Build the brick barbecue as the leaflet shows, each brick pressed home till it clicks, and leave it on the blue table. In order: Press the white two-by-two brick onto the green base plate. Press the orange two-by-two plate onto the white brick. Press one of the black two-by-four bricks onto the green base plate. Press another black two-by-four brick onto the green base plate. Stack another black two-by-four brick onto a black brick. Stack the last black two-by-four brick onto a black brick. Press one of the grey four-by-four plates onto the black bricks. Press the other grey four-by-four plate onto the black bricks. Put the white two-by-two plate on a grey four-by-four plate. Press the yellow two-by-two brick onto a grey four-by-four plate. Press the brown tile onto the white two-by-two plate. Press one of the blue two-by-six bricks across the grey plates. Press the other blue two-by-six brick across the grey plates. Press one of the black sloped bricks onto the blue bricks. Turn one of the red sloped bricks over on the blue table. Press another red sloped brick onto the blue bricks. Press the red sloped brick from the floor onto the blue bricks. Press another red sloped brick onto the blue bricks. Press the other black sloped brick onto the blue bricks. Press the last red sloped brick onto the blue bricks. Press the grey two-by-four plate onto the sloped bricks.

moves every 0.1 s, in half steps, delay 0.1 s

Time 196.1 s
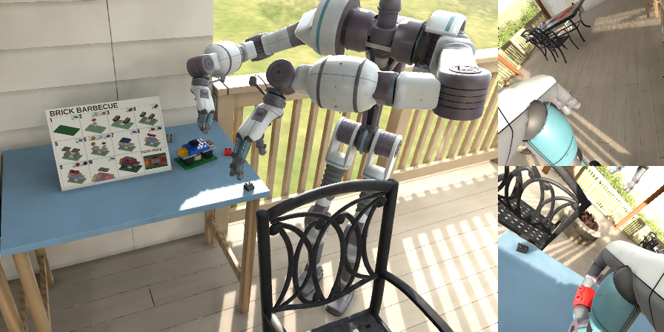C533 R462709625489599490521492403014t524534633i526581635m509556579e517663751 L508667514500600500554500584119t521513652i530370654m506370654e630598494

R480504450503556469500
R491510456502558473500
R504518463500560477500
R512520466500562480500
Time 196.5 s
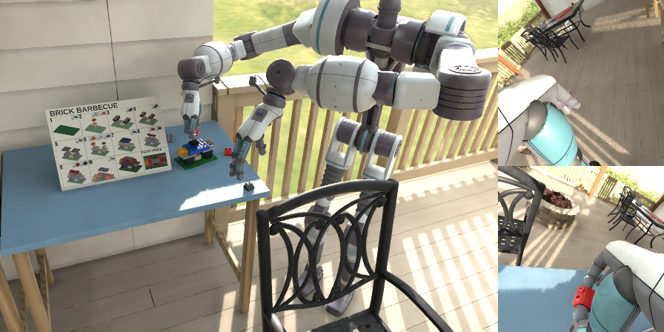C533 R457710615510599495482497402014t525534633i526581635m509556579e506661744 L508667514500600500554500584119t521513652i530370654m506370654e630598494

R522524471499562482500
R527524474500562483500
R533528477499562484500
R534532478496562484500
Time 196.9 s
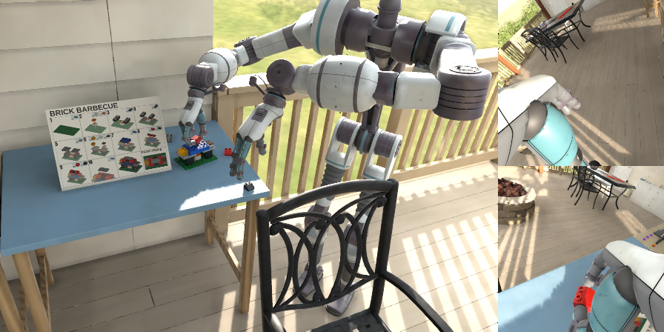C533 R461714608520597490442503419014t525534633i526581635m509556579e508667741 L508667514500600500554500584119t521513652i530370654m506370654e630598494

R537538481493562484500
R537540484490562487500
R538544485486562488500
R541552488480560491500
